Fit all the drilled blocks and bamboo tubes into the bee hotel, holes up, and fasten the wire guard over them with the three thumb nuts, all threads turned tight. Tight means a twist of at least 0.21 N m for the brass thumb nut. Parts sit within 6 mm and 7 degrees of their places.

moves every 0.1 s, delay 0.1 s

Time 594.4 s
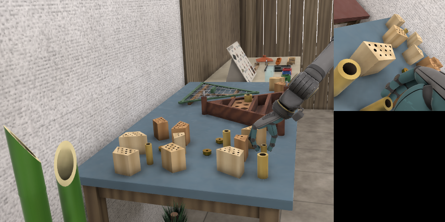C517 R568605497500600500407500536021t513523604i520556605m505556605e654526529

Rt500503500i500495500m500495500
Rt500504500i500494500m500495500
Rt500499500i500499500m500495500
Rm500495500
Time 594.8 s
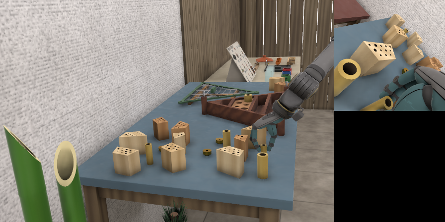C517 R568605497500600500407500536013t513525605i520551606m505551605e654526529

Rt500505499i499496499m500499500
Rt501512497i499493498m500499498
Rt501514496m500499498
R500493501i499493498m500497498
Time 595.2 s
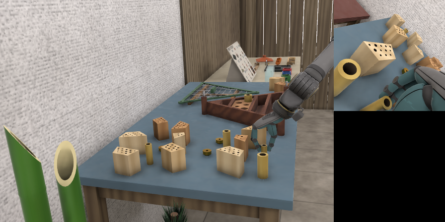C517 R568605497500600500407500536011t512525605i520550606m505548605e654526529

R500483501t502511497i498492498
R500466505i498491497
R501449511m499496499
R501443527t503511497
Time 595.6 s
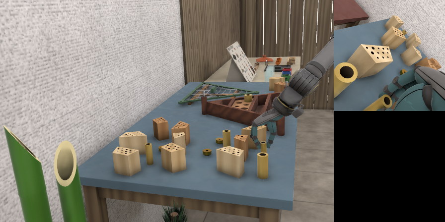C517 R568601497500600500407500536009t512527604i520551606m506548604e655524530

R501450548t503512497
R501464567501499500500
R501478579t503513496i498490497
R502487584t503515495i498489496
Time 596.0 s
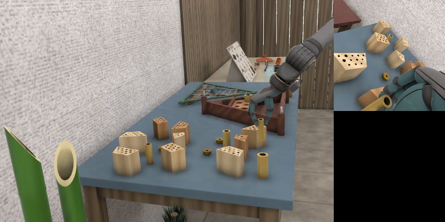C517 R568585511499600500407500536008t512527604i521551606m505546604e660509540

R502493586
R502497587500500499500t503515495i497487495m500496498e509481541
R502498588
R502499588
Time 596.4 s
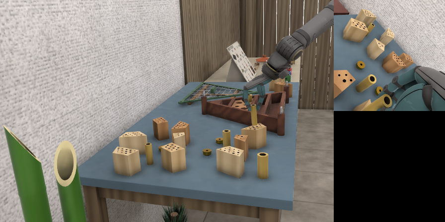C517 R568583533500600500406500535007t512528604i521551606m505546604e662503549

R502499587
R503499587t504515495m500498499
R502499587500499500500
R503499588
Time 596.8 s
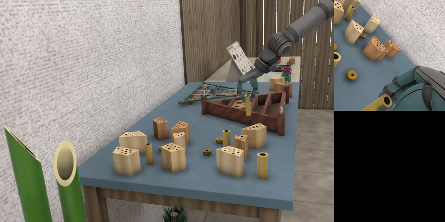C517 R569583560500600500406500535007t512528604i521551606m505546604e664500561

R502499587
R502499587
R502499587
R502500587
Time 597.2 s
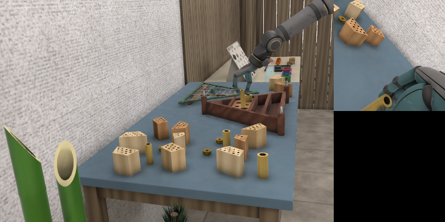C517 R569583589501600500406500534007t512528604i521551606m505546604e666503577

R502502585
R503507574
R502514554
R502517533
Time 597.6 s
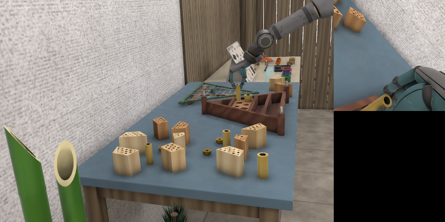C517 R570584614501600500406501534007t512528604i521551606m505546604e666510590

R501513516501499501500t504515495i497486495m500499500
hold
hold
R500500500500500500500
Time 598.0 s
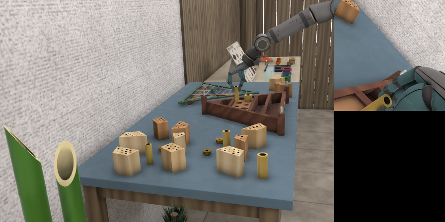C517 R570588620500600500406500534007t512528604i522551606m505546604e666512592

hold
hold
hold
R501500501499500501500
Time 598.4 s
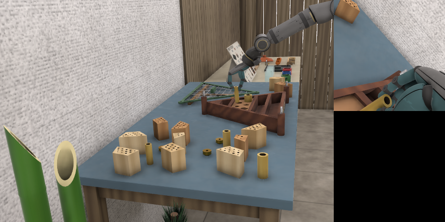C517 R570588620500600500406500534007t512528604i522551606m505546605e666512592

R502501502498500503500t505515495i496485494
R503502502497500505500
R503502502497500506500
R503503502497500505500
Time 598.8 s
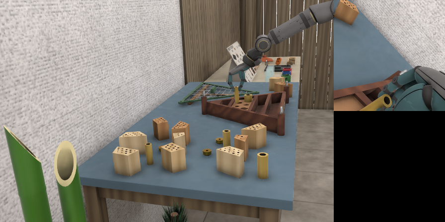C517 R570588620497600498406498534007t512528604i522550606m505546604e666512593

R502505502
R502506501
R501507500
R500507500
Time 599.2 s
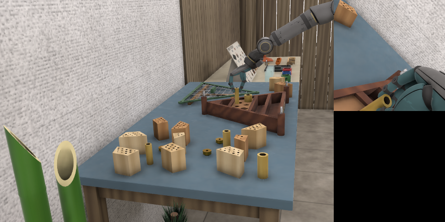C517 R571590621494600496406495534007t512528604i522550606m505546604e668512595

R500508501
R500508501
R501508501
R501507500
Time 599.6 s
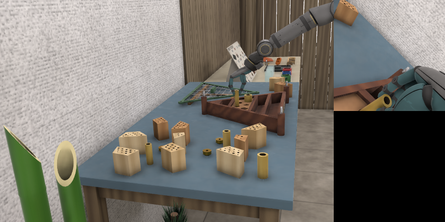C517 R571592621494600496406495534007t512528604i522550606m505546604e667513595

R501507500
R500507500
R501507501
R501507501
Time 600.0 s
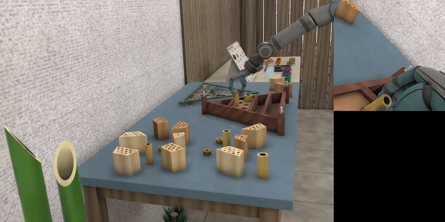C517 R571595621494600496406495534007t512528604i522550606m505546604e667514595

R501507501
R500508500
R500508500
R500507500t506515495m501500500
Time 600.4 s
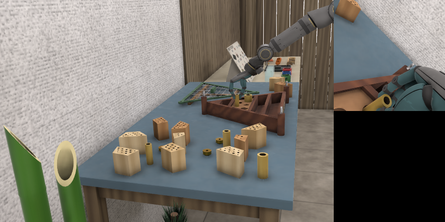C517 R571597621494600496406495534007t512528604i522550606m505546604e666515596

R501507501
R501507501
R501508501
R501508500
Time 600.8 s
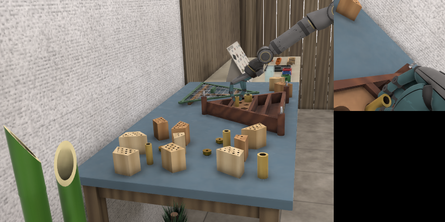C517 R571599621494600496406495534008t514528604i522551606m506546605e665516596

R500507500
R500507500
R500507500
R501506500
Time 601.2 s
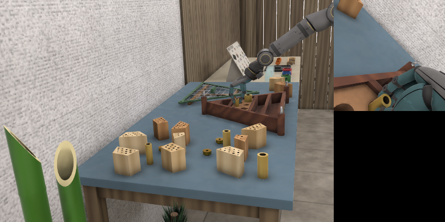C517 R571602621494600496406495534008t514528604i522551606m506546605e665517596

R501504500
hold
hold
R501500500t502508498i497493498
R501499501t500499500i500499500
